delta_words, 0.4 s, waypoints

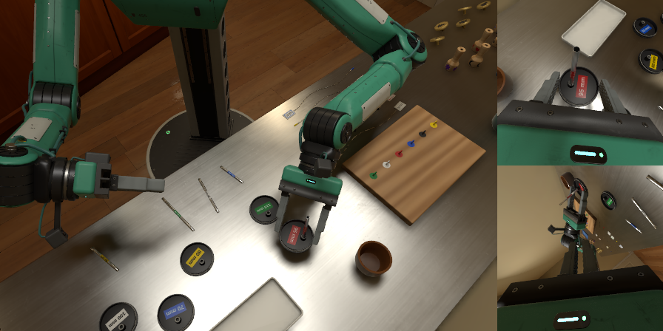R -155 506 293, 93 35 12, -37 85 39, 9. L 97 635 265, -24 65 -72, -93 5 36, 66. Camera 696, 0 83 55, 100 0 0

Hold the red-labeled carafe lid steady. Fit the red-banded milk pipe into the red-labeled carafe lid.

R right 0 tipaway 0 open 1 L right 9 down 40 near 5 tipaway 1 ccw 1 tipleft 2 close 10
